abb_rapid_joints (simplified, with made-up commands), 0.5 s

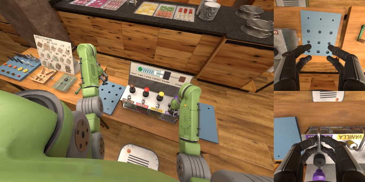R joints -9 -32 72 73 123 144 44, 421 -141 172, 4 0 -100, 3 100 0, 0, tips 19 -7 146, 18 5 146, -18 12 146, -18 -14 146. L joints 28 -2 74 41 120 147 0, 482 416 231, 1 0 -100, 4 100 0, 44, tips 18 30 146, 18 -30 147, -18 -30 147, -18 30 147. Torso joints 779. Base. Camera 92 22 833, 53 15 -84, 28 -96 0
T_ROB_R: MoveAbsJ [-9.3,-32.3,72.1,73.1,122.7,144.2,43.5], v10, fine, tool0;
T_ROB_R: g_MoveTo 0.0;
T_ROB_R: Set_thumb [18.7,-6.7,145.6];
T_ROB_R: Set_index [18.4,5.0,145.6];
T_ROB_R: Set_middle [-18.4,12.5,145.6];
T_ROB_R: Set_ring [-18.4,-14.2,146.1];
T_ROB_L: MoveAbsJ [28.2,-2.4,73.7,41.3,120.4,147.3,-0.1], v10, fine, tool0;
T_ROB_L: g_MoveTo 43.9;
T_ROB_L: Set_thumb [18.1,30.2,146.3];
T_ROB_L: Set_index [18.4,-29.7,146.7];
T_ROB_L: Set_middle [-18.4,-30.0,146.7];
T_ROB_L: Set_ring [-18.4,29.7,146.5];
Set_torso [779.1];
Set_base [0.0,0.0,0.0];

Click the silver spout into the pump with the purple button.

T_ROB_R: MoveAbsJ [-9.1,-32.6,75.0,70.0,120.3,147.4,40.8], v30, fine, tool0;
T_ROB_R: Set_thumb [18.7,-2.9,143.9];
T_ROB_R: Set_index [18.4,-0.9,143.3];
T_ROB_R: Set_middle [-18.4,2.2,143.5];
T_ROB_R: Set_ring [-18.4,-1.9,143.1];
T_ROB_L: MoveAbsJ [28.2,-2.4,74.1,41.0,120.1,147.6,-0.3], v20, fine, tool0;
T_ROB_L: Set_thumb [18.1,30.3,146.3];
T_ROB_L: Set_index [18.4,-29.8,146.7];
T_ROB_L: Set_middle [-18.4,-30.1,146.7];
T_ROB_L: Set_ring [-18.4,29.8,146.5];
Set_torso [777.9];
